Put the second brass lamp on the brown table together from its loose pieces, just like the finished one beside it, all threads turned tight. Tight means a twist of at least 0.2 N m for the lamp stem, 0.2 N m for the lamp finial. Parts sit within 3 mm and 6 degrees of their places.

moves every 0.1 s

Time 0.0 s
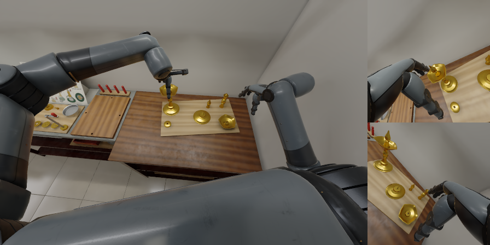C557 R578614352499600501482499598096t517487622i529606624m506607625r482607621e597606249 L479607371500600500518500402096t517513622i529394623m506393625r482393621e409544298 E490558

hold
B499500504
B498500513
B496500527
R498499500 L498499499 B494500541
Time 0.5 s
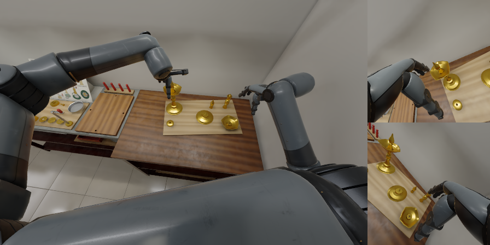C557 R578614352499600501483499598096t517487622i529606624m506607625r482607621e597606248 L479607371500600500518500402096t517513622i529394623m506393625r482393621e410544300 E490558

B491500553
R497499499 B490499562
L498500498 B489499568
L499500499 B488499573
R500500500 B487499575
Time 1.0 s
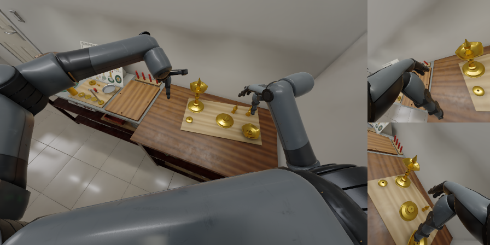C557 R578614352499600501483499598096t517487622i529606624m506607625r482607621e598606247 L479608371500600500518500402096t517513622i529394623m506393625r482393621e411544301 E490558

L500499500 B487499576
B488499573
B489499568
B490499561
R501500500 L501500500 B491499551
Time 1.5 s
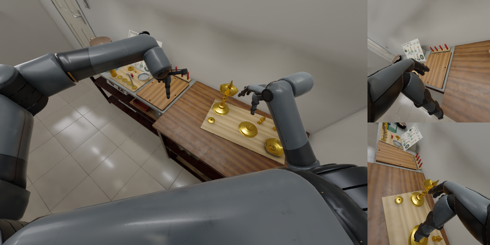C557 R578613353500600501483499598096t517487622i529606623m506607625r482607621e598606248 L479607372500600500518500402096t517513622i529394623m506393625r482393621e411544300 E490558

B493500541
R502500499 L503500500 B495500529
B498500516
R502501500 L502500501
hold
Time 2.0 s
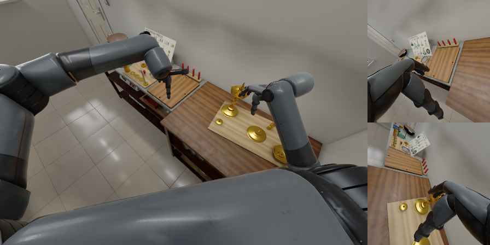C557 R578614352500600501483499598096t517487622i529606623m506607625r482607621e598606250 L479607372500600500518500402096t517513622i529394623m506393625r482393621e409544298 E490558

hold
hold
R500499499
hold
hold
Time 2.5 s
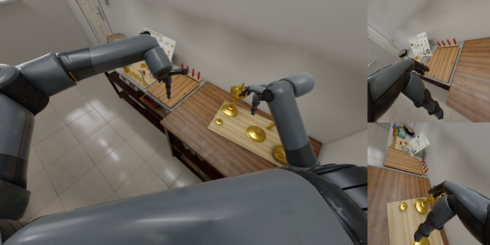C557 R578614352500600501483499598096t517487622i529606623m506607625r482607621e597606250 L479607372500600500518500402096t517513622i529394623m506393625r482393621e409544298 E490558

hold
hold
R500503500 L500502500
R500507499e500508500 L500507500e500508500
R500513499e500515501 L500514499e500514500
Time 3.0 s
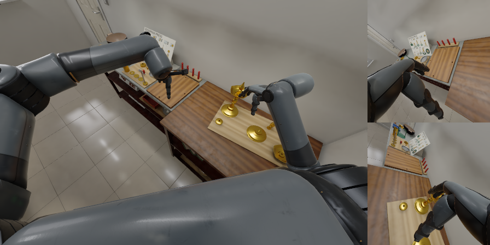C557 R578614352499600501483499598096t517487622i529606623m506607625r482607621e597605249 L479608372500600500518500402096t517513622i529394623m506393625r482393621e409543298 E490558

R500518500e500520501 L500519499e500519500
R500522501e500521500 L500522501e500521500
R500527501e499522498 L500527501e500525500
R500525500e499521498 L500524500e500523500
R500521499e500520499 L500521499e500520500
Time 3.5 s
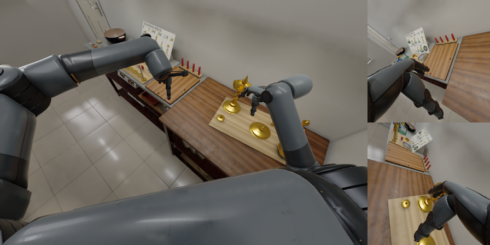C557 R578616352500600501483499598096t517487622i529606623m506607625r482607621e597605248 L479609372500600500518500402096t517513622i529394623m506393625r482393621e409544298 E490558

R499519499e500520500 L500519499e500519500
R500520500e500520500 L500520500e500520500
R500519500e500520501 L500519500e500520500
R500520500e500520500 L500520500e500520500
R500519500e500520501 L500519500e500520500
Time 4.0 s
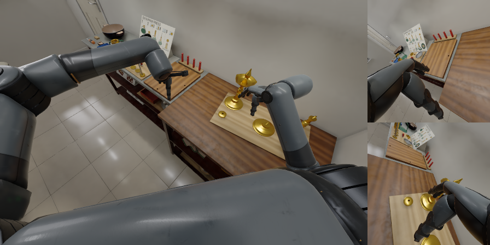C557 R578615352500600501483499598096t517487622i529606623m506607625r482607621e597605248 L479609372500600500518500402096t517513622i529394623m506393625r482393621e409544298 E490558

R500520500e500520501 L499520500e500520500
R499520500e500520500 L499520500e500520500
R500520500e500520500 L500520500e500520500
R500519500e501520500 L500519500e500520500
R500521500e500521500 L500521499e500521500
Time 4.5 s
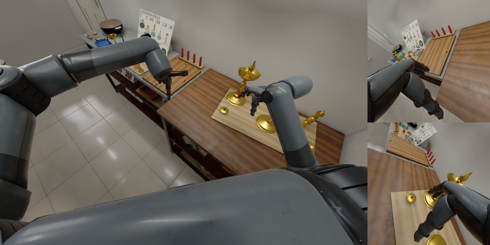C557 R578615352499600501483499598096t517487622i529606623m506607625r482607621e597605249 L479609372500600500518500402096t517513622i529394623m506393625r482393621e409544298 E490558

R500520500e500521500 L500520499e500520500
R500520500e500521500 L500520500e500520500
R500518500e501520501 L500518500e500520500
R500515500e501520502 L500515500e500519500
R500510500e501515502 L500510500e500514500
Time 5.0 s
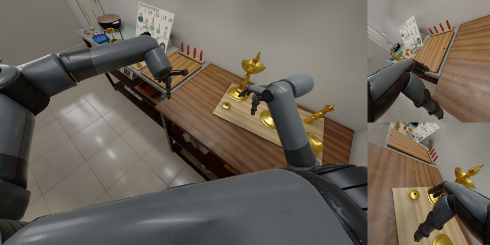C557 R578614352499600501482499598096t517487622i529606623m506607625r482607621e597605249 L479608372500600500518500402096t517513622i529394623m506393625r482393621e409544298 E490558

L500504500
hold
hold
hold
L500501500
E499500
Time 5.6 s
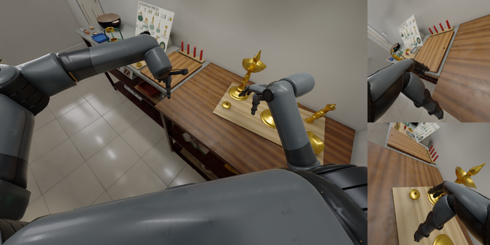C557 R578614352500600501482499598096t517487622i529606623m506607625r482607621e597606249 L479607372500600500518500402096t517513622i529394623m506393625r482393621e409544298 E490558

E485495
E459485
E425472
E394461
E373453
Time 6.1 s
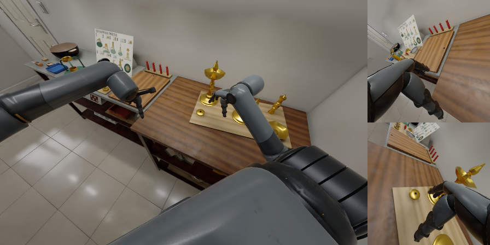C550 R535616370499600501451499587096t517487622i529606623m506607625r482607621e587608279 L435610355500600500549500413096t517513622i529394623m506393625r482393621e393546263 E470551

E365451
R500500499 E373454
E394462
E428473
hold
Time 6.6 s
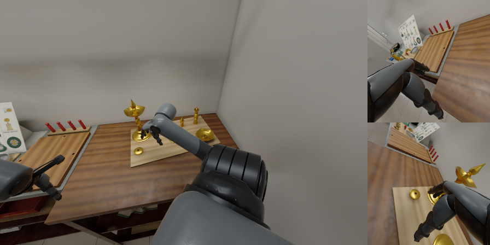C538 R453620364499600500411499546096t517487622i529606623m506607625r482607621e546612317 L377614297500600500589500454096t517513622i529394623m506393625r482393621e393551197 E437539

hold
hold
hold
R500500500
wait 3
Rr501492501
Rr503463497
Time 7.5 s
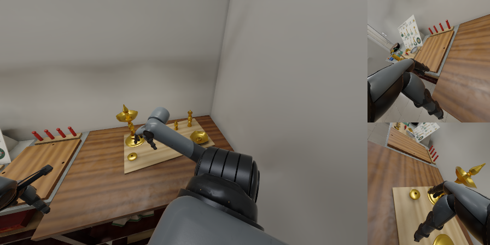C537 R449620362499600500410499543096t517487622i529606623m506607625r483601622e543613318 L375614292500600500590500457096t517513622i529394623m506393625r482393621e395551193 E435538

Rr505438472
Rr504447451
Rr501473456
Rr500494476
hold
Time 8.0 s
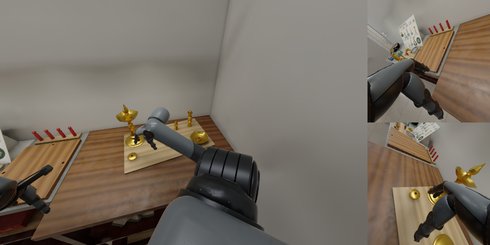C537 R449620362499600500410499543096t517487622i529606623m506607625r487540572e543613318 L375614292500600500590500457096t517513622i529394623m506393625r482393621e395551193 E435538

Rr500500495
R496502500500498500500t500505502i499495501m500494500r500501496
R489505500500494500500t500511502i499489501m500489500
R480509500500489500500t500511502i499489501m500488500
R469514500500483500500t500510500i499489500m500488500
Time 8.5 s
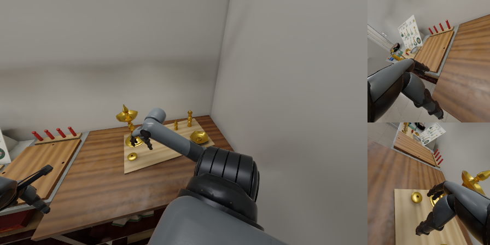C537 R442623362499600500405499531080t517498624i528594625m506595625r487540567e541612321 L375614292500600500590500457096t517513622i529394623m506393625r482393621e394551193 E435538

R462517500500480500500t500503500i500495500m500495500
R460518500500479500500t500503500i500496500m500496500
R466517500500481501500t500501500i500501500m500499500
R475517499500485501500t500510500i500496500m500495499r500500498
R484517499500489501500t500501500i500499500m500499500r500500499
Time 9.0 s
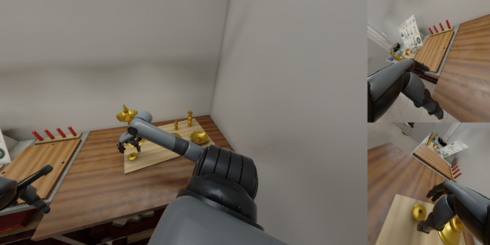C537 R425633362500600500400500498066t517506624i527588625m506588624r487540566e528609329 L375614292500600500590500457096t517513622i529394623m506393625r482393621e395551193 E435538

R493515500500493501500t500503500i500498500m500497500
R499510499t500498500i500501500m500501501r500500501
R501504500m500501500
hold
hold
hold
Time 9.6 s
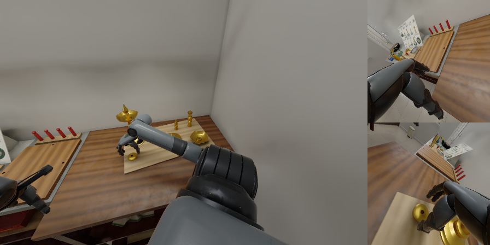C537 R424637362499600500400499494068t517505624i527589625m506589624r487540567e526610329 L375614292500600500590500457096t517513622i529394623m506393625r482393621e395551193 E435538

R500505500
R500511500
R500517500
R500518500t500501500i500498500m500497500
R500515500t500506500i499492500m500492500
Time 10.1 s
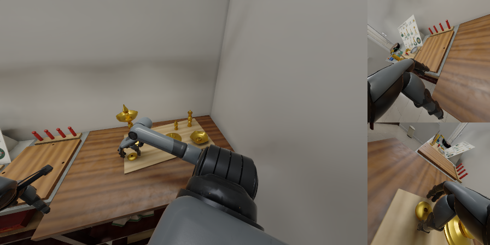C537 R424643363499600500400499494067t517505624i527589625m506589624r487540567e526611327 L375614292500600500590500457096t517513622i529394623m506393625r482393621e395551193 E435538

R501511500t500510500i499489500m500488500
R500506500t500510500i499489500m500488500
Rt500509500i500495500m500495500
Rt500504500i500499500m500499500
Rt501512498i500494499m500494498r500500499
R500499500t502526495i499486497m500487496r500500497
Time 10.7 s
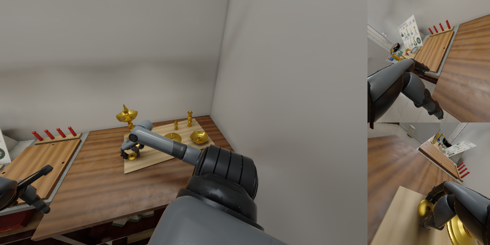C537 R424646363499600500400499494047t517514624i526577625m506577624r487540566e526611327 L375614292500600500590500457096t517513622i529394623m506393625r482393621e394551193 E435538

R500493500t503536490i498481496m500482494
R501483500r500500497
R505469500501502500500t503537489i498479495m500479494r500500497
R514461501500504500500r500500497
R533469505500507500500t503536490r500500497e523498496
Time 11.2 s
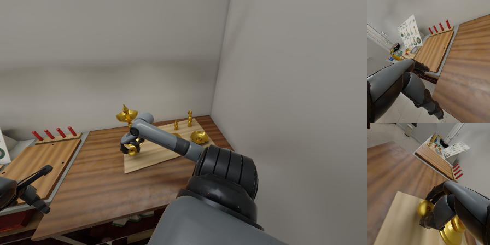C537 R428633363499600500400499498045t516515624i526576624m506576624r487540561e529609329 L375614292500600500590500457096t517513622i529394623m506393625r482393621e395551193 E435538

R551482508500509500500t503534491i498481496m500481494r500500497
R560489511500510500500t503530493i499483497m500483495
R560490514500511500500t503527494i499485497m500485496r500501497
R556491522500511499500t503524496i499487498m500487497
R550492531500511499500t502522496i499488498m500488497
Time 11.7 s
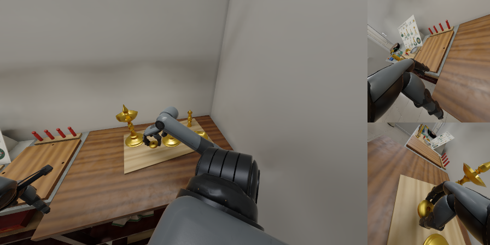C537 R459627372499600501402499518045t517514624i526576625m506576625r487541557e549609320 L375614292500600500590500457096t517513622i529394623m506393625r482393621e394551193 E435538

R543492541500511499500t502521496r500501499
R536492546499510500500i499489498m500489497r500502499
R530492545500509500500t502525495i499487497m500487496
R525494539500508499500t502530494i499485497m500485496
R520498530500506499500t503532493i499484497m500484495
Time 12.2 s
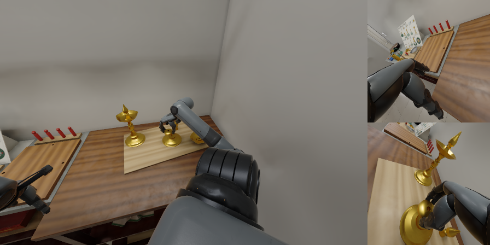C537 R476624394499600500406500535045t517514624i526575625m506575625r486543556e553604322 L375614292500600500590500457096t517513622i529394623m506393625r482393621e395551193 E435538

R514503522501505500500
R507508511501504500500
R503510503t503531493
R500507500t503530493m500485495
hold
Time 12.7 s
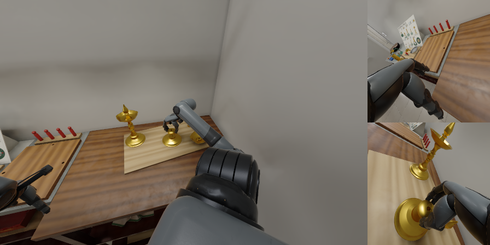C537 R479628399499600500408499539045t517514624i526575625m506575625r486543556e553604322 L375614292500600500590500457096t517513622i529394623m506393625r482393621e395551193 E435538

Rt503529494i499486497m500486496
R500498499t503528494
hold
Rt502527495
hold
R501498499t502526495i499487497m500487496
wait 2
Rt503528494
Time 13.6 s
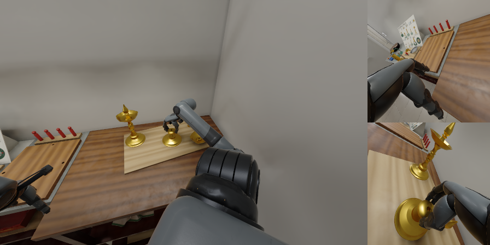C537 R479628399499600500408499539045t517513624i526575625m506575625r486543556e553604322 L375614292500600500590500457096t517513622i529394623m506393625r482393621e395551193 E435538

hold
R499500499
R499502499t503529494i499486497m500485496
R499503499499500500500
R499503500
R500503500t502529494
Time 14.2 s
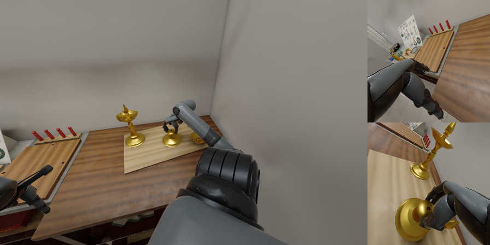C537 R479630399499600499408500539045t517514624i526575625m506575625r486543556e553605322 L375614292500600500590500457096t517513622i529394623m506393625r482393621e395551193 E435538

R500504500
R500504499
R500504499
R501504499t502528494m500486495
R500504500
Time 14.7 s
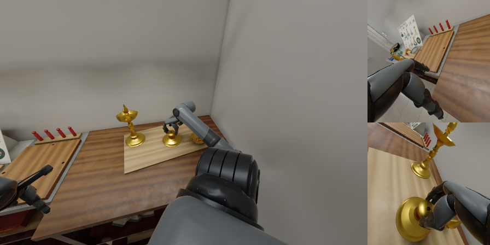C537 R479633399499600500408500539045t517514624i526575625m506575625r486543556e553605321 L375614292500600500590500457096t517513622i529394623m506393625r482393621e395551193 E435538

R500504500
R500504499
R500503499
R500503499t503529494
R500503500
